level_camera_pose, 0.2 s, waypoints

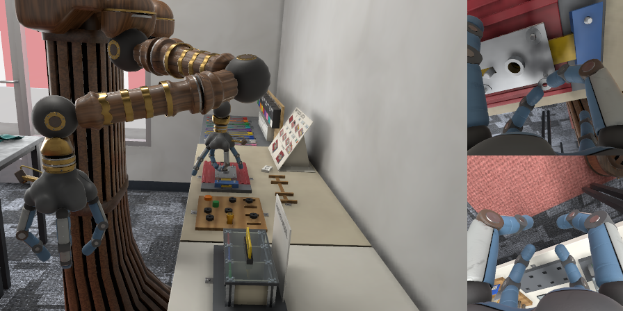R -326 445 728, 0 100 0, 93 0 37, 60, tips 0 -40 179, 40 0 179, 0 40 179, -40 0 179. L -37 581 1686, -1 100 0, 53 0 -85, 15, tips 0 17 163, 122 0 175, 0 -17 163, -121 0 175. Base. Camera 644, 2 29 96, 100 -5 0
R419611432500600500593500537060t500500500i500500500m500500500r500500500 L491645672499600500553500415015t500500500i500500500m500500500r500500500 B500500500

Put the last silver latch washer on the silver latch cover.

Ri500500501m500500501r500500501 L491647672499600500553501415000t500496497i500500499m501505497
